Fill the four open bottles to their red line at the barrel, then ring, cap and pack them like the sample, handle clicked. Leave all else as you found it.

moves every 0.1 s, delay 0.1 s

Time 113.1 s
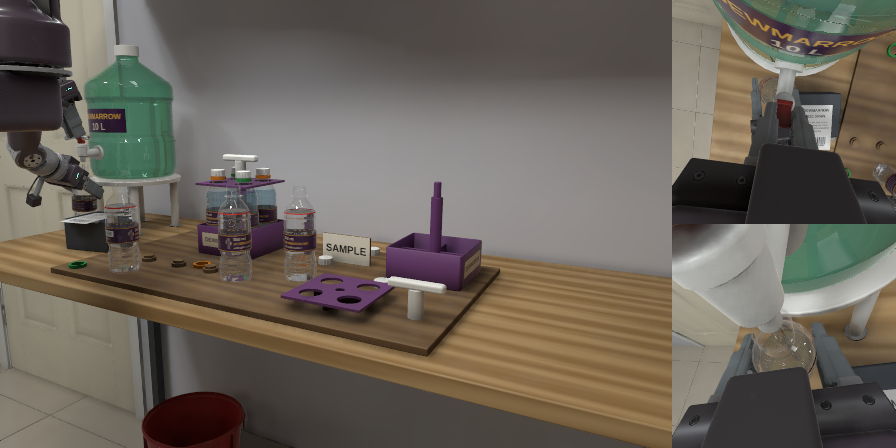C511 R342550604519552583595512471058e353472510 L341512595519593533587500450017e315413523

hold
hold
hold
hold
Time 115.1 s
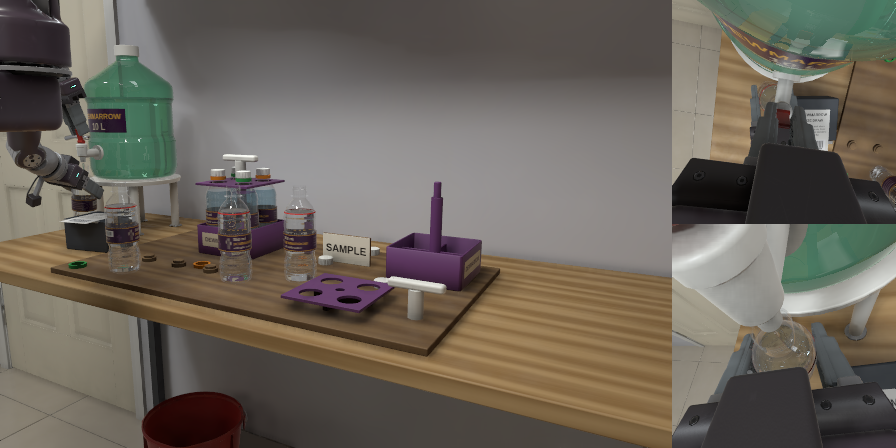C511 R342550603519552583595512471058e353472510 L344510599519593532587500450017e316415525

L500500501
hold
hold
hold
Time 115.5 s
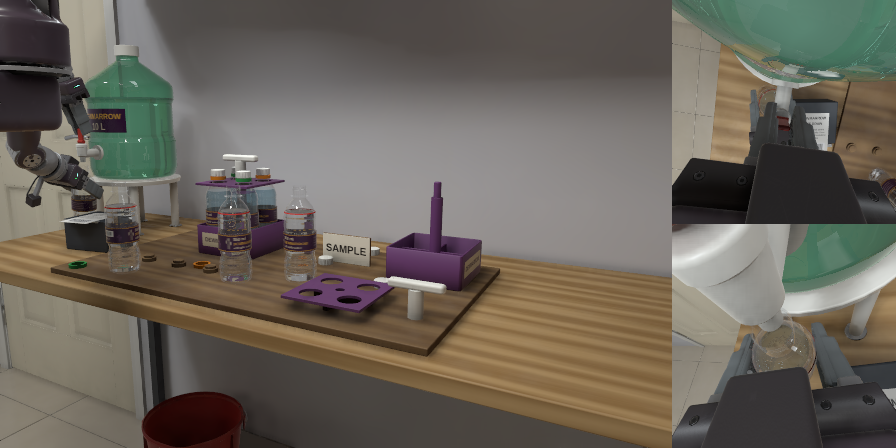C511 R342550603519552583595512471058e353472510 L344510600519593532587500450017e316416525

hold
hold
hold
L498501498500500500500
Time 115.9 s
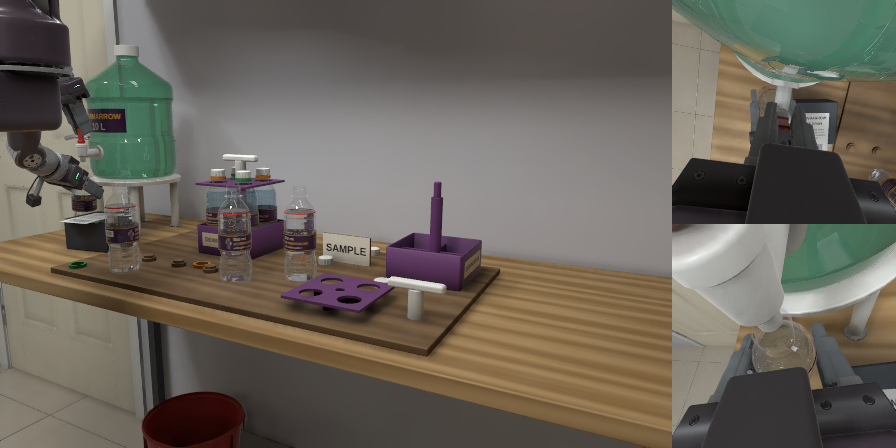C511 R342550603519552583595512471058e353472510 L344510600519593532587500450017e316416525

hold
hold
hold
hold
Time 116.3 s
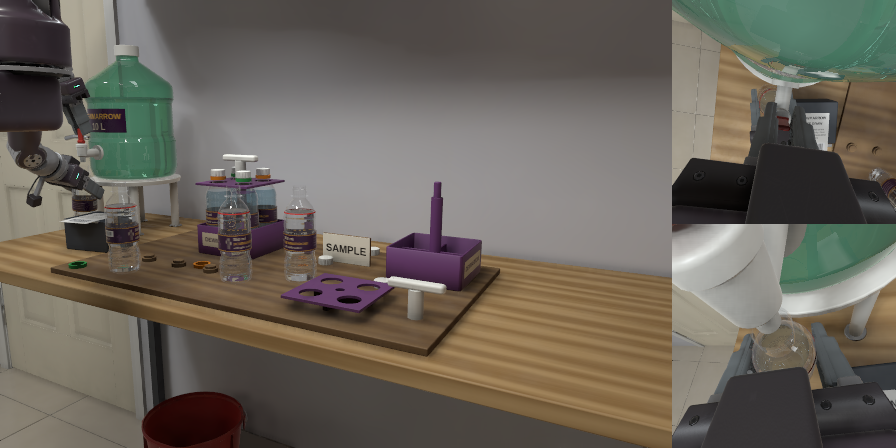C511 R342550604519552583595512471058e353472510 L344510600519593532587500450017e316415525

hold
hold
hold
hold
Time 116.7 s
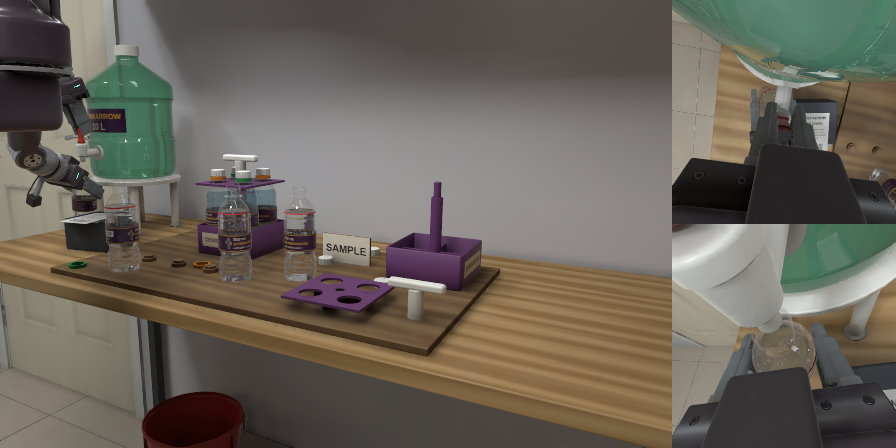C511 R342550604519552583595512471058e353472510 L344510600519593532587500450017e316415525

L499500499501500499519
L499500500
L499500499
L498500496
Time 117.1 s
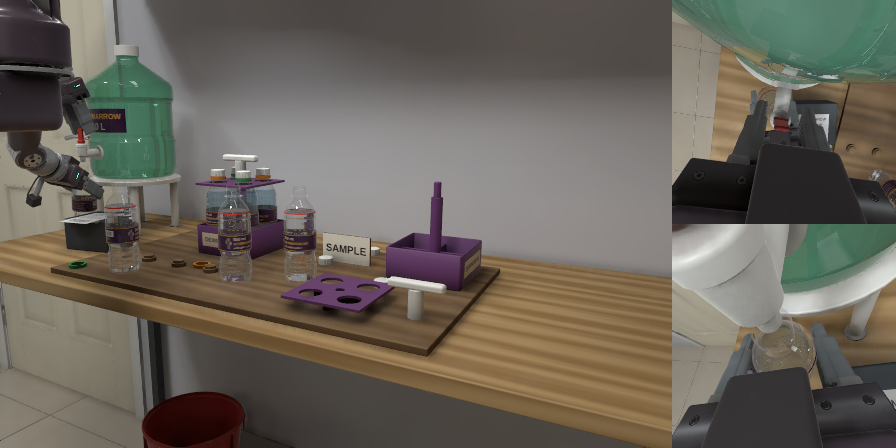C511 R342550604519552583595512471058e353472510 L344510600519592533587500450036e316415525

L491497483
L483495470500500500540
L476495466500499500540
L470499469500499502514
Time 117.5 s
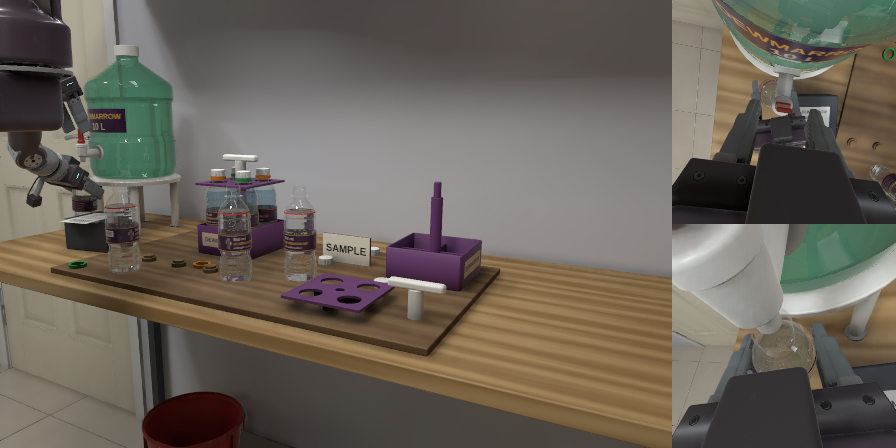C511 R342550604519552583595512471058e353472510 L340508592519592533587500450076e313408519

L460508479500498504500
L449516490500496506500
L440520494502495508500
L436520495504496509500
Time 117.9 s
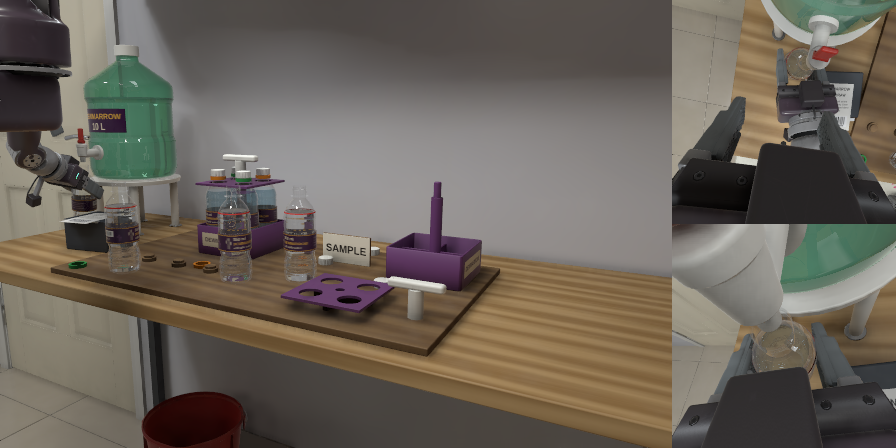C511 R342550603519552583595512471058e353472510 L321512586511593535589507455080e305407518

L446512499506497507500
L460504505509497505500
L471500508510498503500
L473501508510499503500
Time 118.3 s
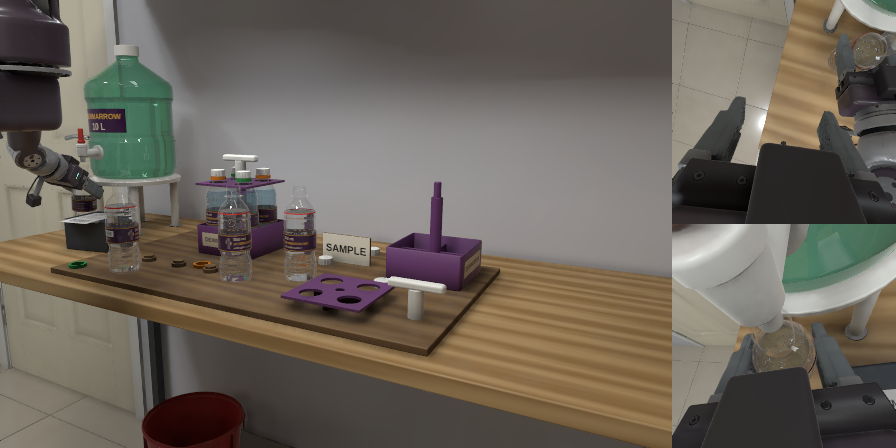C511 R342550603519552583595512471058e353472510 L303515587500589546590520460080e299408519

L470501508511499503500
L464499507513499503500
L460496506516499504500
R499499497 L460494505518499504500
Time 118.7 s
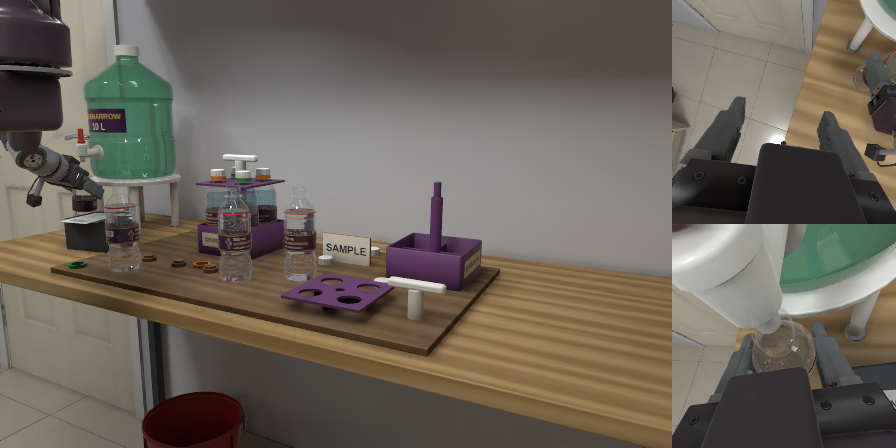C511 R342550604519552583595512471058e353472510 L291515592497579561589530466080e293410519

R494498489 L472494499518501499500
R487497479 L487494493518505492500
R485491473500501500500 L505495479517511483500
R486484470500503500500 L522497463514516474500
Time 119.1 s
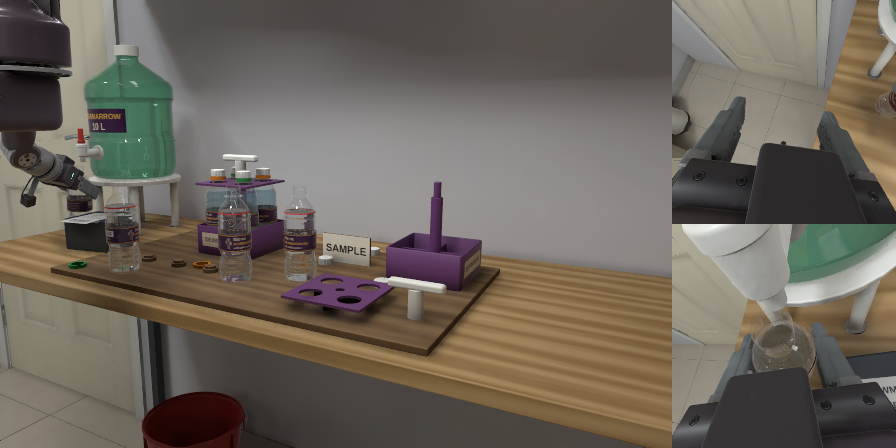C511 R338549598519552584595512471058e350467507 L283512591506561579590532469080e282414518

R492470471499507499500 L529499457509516471500
R501455473498511499500 L526500461505514475500
R513449472498515499500 L517501474503510484500
R524451468498518499497
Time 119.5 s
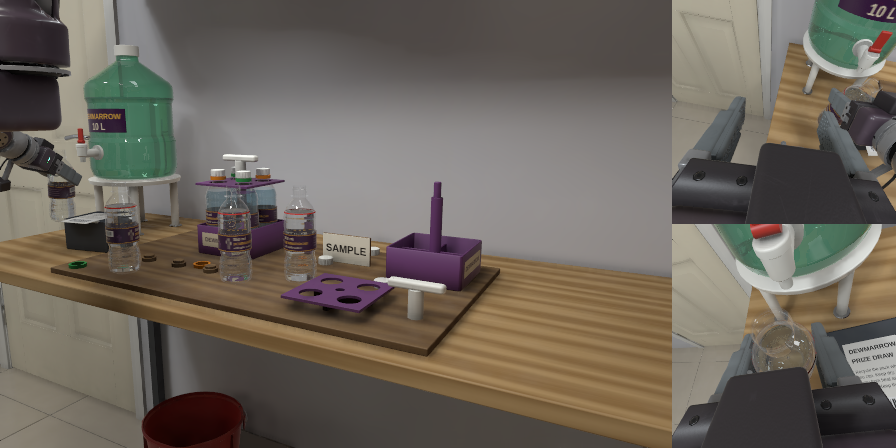C511 R337533586528553580591511460058e345446502 L294511574542543580588502452080e272419516

R537464466497520499500 L500502497
R549479465497521499500
R558495468497520499500
R560509471497517498500
